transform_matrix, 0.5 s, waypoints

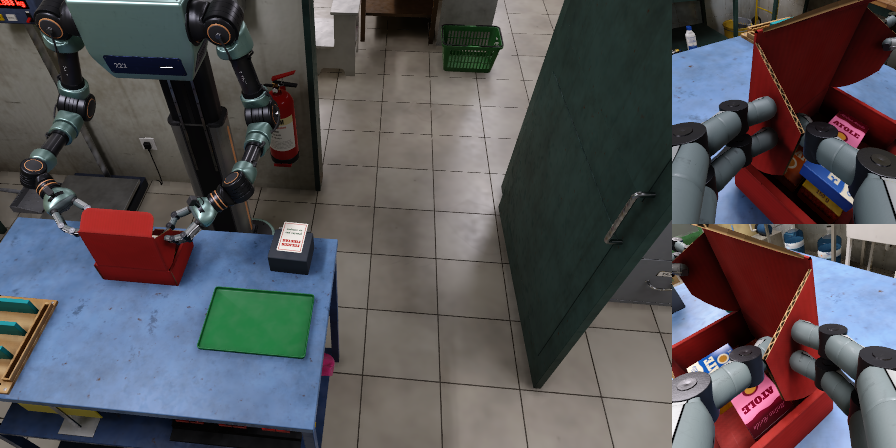R 506 -136 184, 54 77 -33, 79 -60 -13, 6, tips 0 -11 146, 12 13 148, -12 11 148. L 507 115 183, 54 -77 -33, -79 -60 12, 6, tips 0 11 146, 12 -13 147, -12 -11 147. Base. Camera 1318 689 1248, -64 -8 -77, -10 99 -2
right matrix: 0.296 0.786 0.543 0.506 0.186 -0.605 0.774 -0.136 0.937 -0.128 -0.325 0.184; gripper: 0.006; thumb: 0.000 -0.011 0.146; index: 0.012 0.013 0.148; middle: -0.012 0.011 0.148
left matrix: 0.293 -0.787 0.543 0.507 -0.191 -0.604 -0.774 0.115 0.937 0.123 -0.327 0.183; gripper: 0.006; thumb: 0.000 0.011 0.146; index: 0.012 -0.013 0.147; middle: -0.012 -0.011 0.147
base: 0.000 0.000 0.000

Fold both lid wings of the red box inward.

right matrix: 0.460 0.765 0.452 0.493 0.038 -0.525 0.850 -0.112 0.887 -0.374 -0.271 0.191; gripper: 0.038; thumb: 0.000 -0.029 0.144; index: 0.012 0.026 0.145; middle: -0.012 0.026 0.146
left matrix: 0.456 -0.766 0.453 0.495 -0.036 -0.525 -0.850 0.092 0.889 0.371 -0.267 0.189; gripper: 0.038; thumb: 0.000 0.029 0.144; index: 0.012 -0.025 0.146; middle: -0.012 -0.028 0.146
